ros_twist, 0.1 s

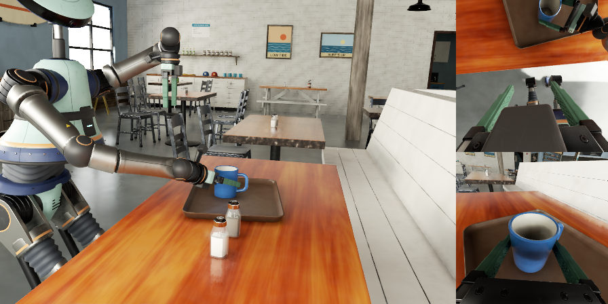R 628 23 53, 46 82 -35, 87 -49 0, 79. L 397 105 300, 0 0 -100, 0 -100 0, 80. Camera 882 -1326 439, -18 96 -20, 98 19 3

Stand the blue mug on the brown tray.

right_twist: {linear: {x: 0.004, y: 0.004, z: 0.048}, angular: {x: 0.02, y: -0.03, z: 0.09}}
right_gripper: {position: 0.080}
left_twist: {linear: {x: 0.000, y: 0.000, z: 0.000}, angular: {x: 0.00, y: 0.00, z: 0.00}}
left_gripper: {position: 0.080}
